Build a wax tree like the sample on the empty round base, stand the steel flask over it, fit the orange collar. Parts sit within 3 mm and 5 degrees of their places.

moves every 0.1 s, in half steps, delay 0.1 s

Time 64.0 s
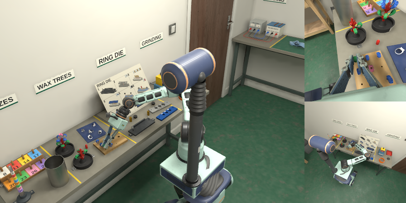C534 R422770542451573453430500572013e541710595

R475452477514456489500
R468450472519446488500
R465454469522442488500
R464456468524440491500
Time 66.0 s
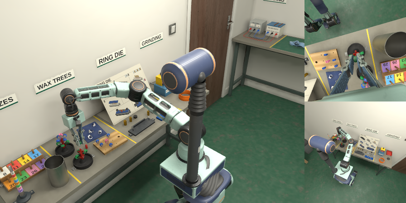C534 R394743519504600497433500426013e472687554

hold
R513514488e501510510
R523530475
R525548474
R520562478500502497500
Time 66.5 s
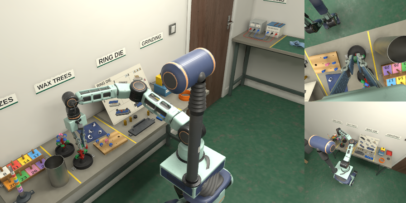C534 R397748516504600497433500425013e473689556

R510566488
R500558497
R496538504
R493520507500500500500
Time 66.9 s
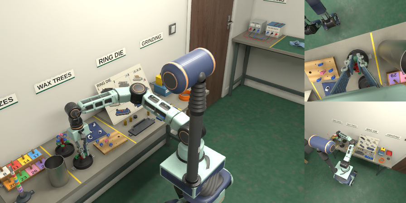C534 R399761514505600497433501426013e473694558

R493512507
R493512507
R491512508
R493510507
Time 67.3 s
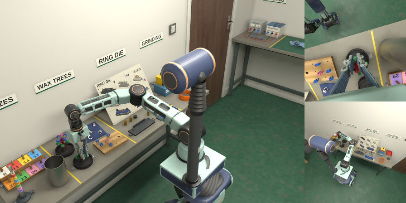C534 R397764515505600497433501426013e472696558

R497506503
hold
R500500500
hold
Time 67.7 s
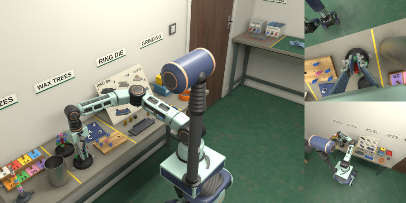C534 R397765516505600497433501426013e471697558

hold
R501500501500500500510
hold
hold
hold
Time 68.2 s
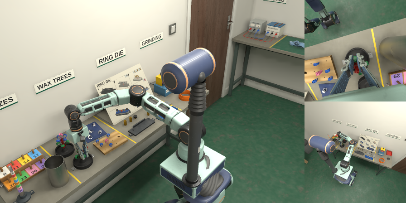C534 R397765516505600497433501426013e472697558

hold
hold
hold
hold
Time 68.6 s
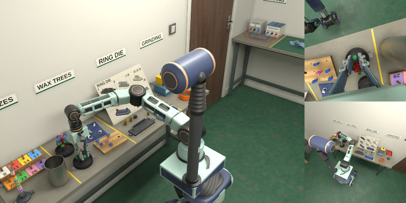C534 R397765516505600497433501426023e472697558

R501488499
R503470497
R504454496
R506444494
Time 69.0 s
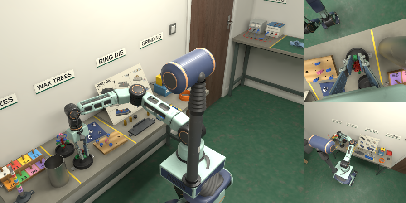C534 R397762516505600497433501426023e472695558

R511440509497512497500e510480502
R522442537492530491500
R530456560483544488500
R535476572479552487500
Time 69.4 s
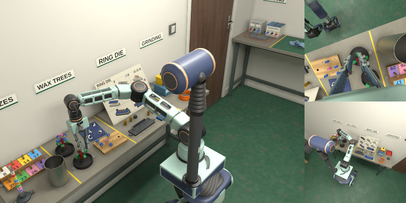C534 R400750519507600494425501434023e475690559

R535494574478556488500
R536506576476558489500
R538512577476558492500
R535516577476558495500
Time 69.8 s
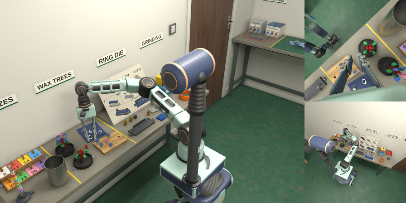C534 R408747535508596474405500470023e487692572

R535520577476558498500
R533524576476558501500
R533528576474558505500
R533532579474558508500e618550548
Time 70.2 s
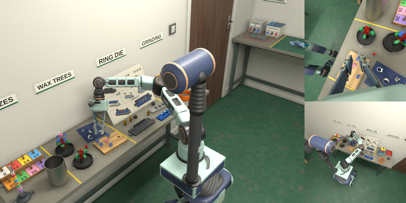C534 R415751552494590456401500514023e507698586

R532534577479556509500e618554537
R529538571480554511500e617550524
R525540564481550512500e610548514
R519538549486540511500e583542506
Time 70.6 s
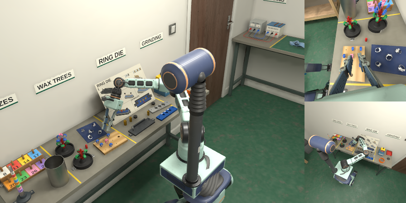C534 R422759568467579449416500555023e533709595

R508530528493526507500e551526501
R502524514497514503500e527516499
R501516504
hold
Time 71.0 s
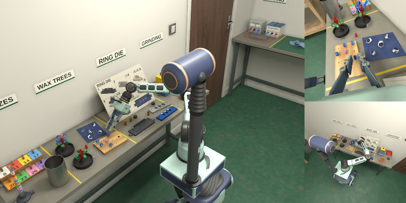C534 R425766575451573453431500572023e546716595

R500500500500500500500
hold
hold
hold
R499514493
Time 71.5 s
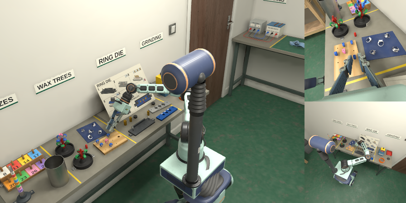C534 R425767575451573453431500572023e546717595

R498528486500502500500
R491532481
R488530484
R486522488
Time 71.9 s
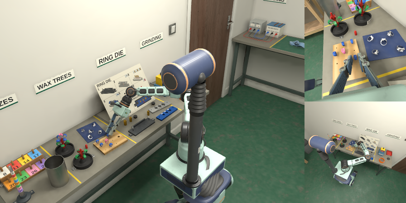C534 R423772572450573453432500573023e546718595

R492514491
hold
hold
R499500501
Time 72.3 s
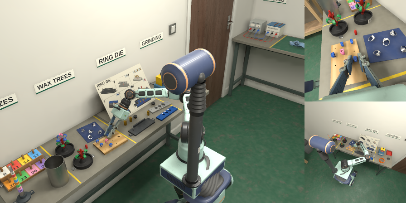C534 R422775571450573453432500573023e544720595

hold
R500500500
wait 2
R500500500500500500488
hold
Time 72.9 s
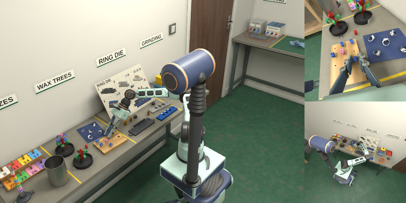C534 R422775571450573453432500573023e544720595

hold
hold
hold
hold
R500490500
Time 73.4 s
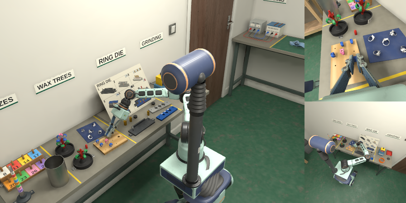C534 R422775571450573453432500573011e544720595

R500480500
R501476499
R499472496501504499500
R492460488504516496500
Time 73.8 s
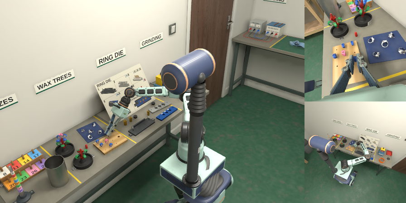C534 R422771571450573454432500573011e544718595

R484448480507530493500
R477448470507546487500
R471450458507558485500
R470458454506560483500e449338444
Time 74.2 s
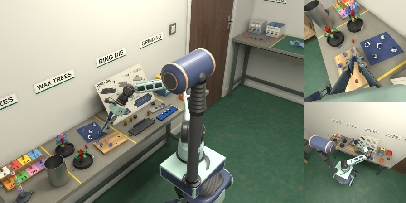C534 R418760566446579472455500589011e544699593

R470464457503562483500e430344423
R470468457502564482500e416362409
R470468454501566480500
R470472454496566479500
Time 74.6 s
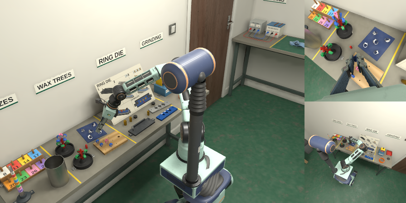C534 R411753556451587500500500600011e529666577

R470474457493566481500
R471474455492566483500
R473476454491566481500
R473480454489564483500
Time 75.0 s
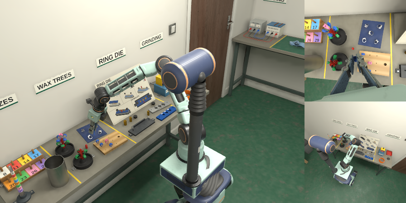C534 R405747546469593517548500587011e509653559

R470480454488564484500
R471482455485564487500
R473484454483564488500
R471486455483564491500
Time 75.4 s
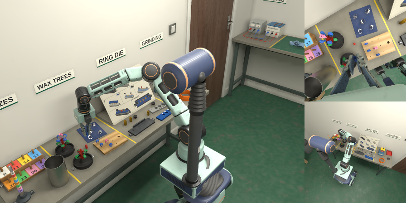C534 R399742537489598517584500554011e492657548

R471488455483560494500
R477492464485550495500
R484494474487538498500
R490498484493524501500
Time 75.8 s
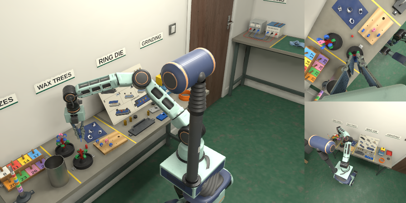C534 R393740528499600508599499515011e480663541

R495502491496514501500
R496502496
hold
R500500500
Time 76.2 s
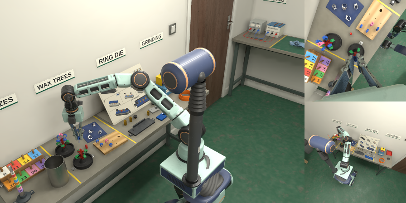C534 R392740526500600505600500505011e478664540

hold
hold
R500510517
R498522532
R496540534501500499500e495522521
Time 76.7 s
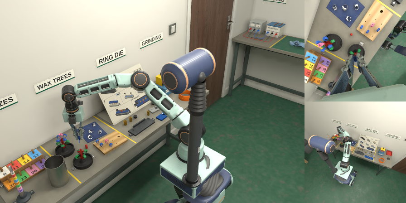C534 R392741528500600505600500505011e478665541

R497554525503500500500
R497552508
R499536496
R500522489
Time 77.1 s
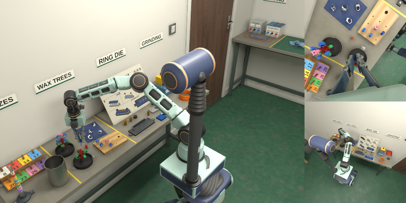C534 R391751532500600506600500505011e477669545

R500516489
R500512492
R500510492
R500510492
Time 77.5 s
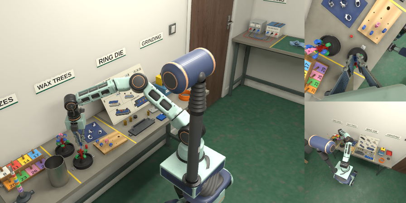C534 R391755530500600507600500505011e476670545

R500510492
R500506494
hold
hold
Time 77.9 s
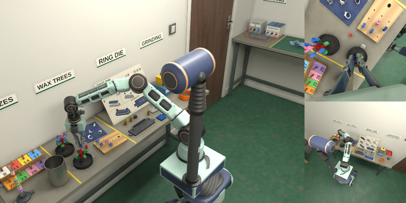C534 R391757529500600507600500505011e476670544

hold
hold
R500500500500500500512
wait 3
R500490503
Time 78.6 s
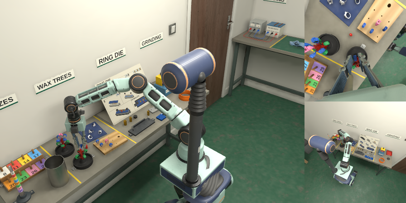C534 R391757529500600507600500505023e476670544

R500472506
R501454507
R503448509500496500500
R510458513506484500500
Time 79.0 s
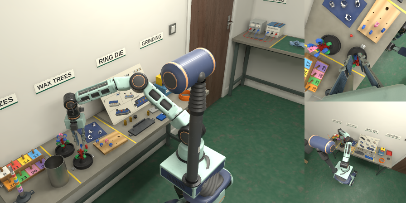C534 R391751530500600506600500506023e477668544

R525476518513464502500
R536490521515448505500
R540498525517440506500
R542504527518436508500
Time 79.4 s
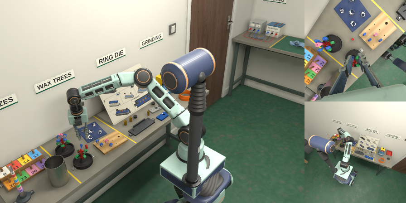C534 R396745533495599513596501530023e484662545

R542506524517436509500
R542506524514440512500e576466530
R540508525512438513500e583472532
R540510525512436516500e588476532
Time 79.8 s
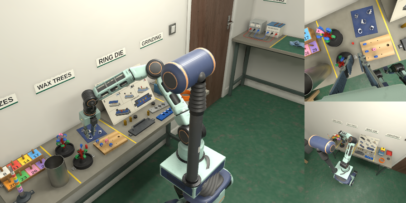C534 R405746539480596520571500571023e499653551

R540512522510438516500e590486536
R540514522507438516500e591500546
R540516525505438517500e593520560
R540518525504438518500
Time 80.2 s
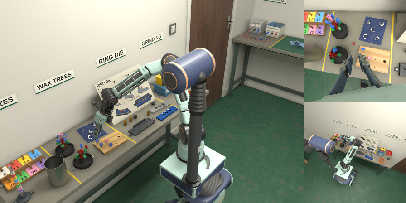C534 R414749544460591512530500596023e519649559

R542520524501438518500
R540522522498436518500
R540524525495436518500
R539530524494438517500
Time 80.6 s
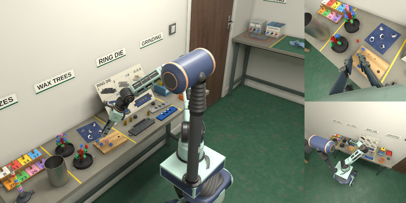C534 R423753548446584490482500598023e541665577

R538538519494438517500
R531540512494446514500
R524544508493458510500
R513538502496474504500
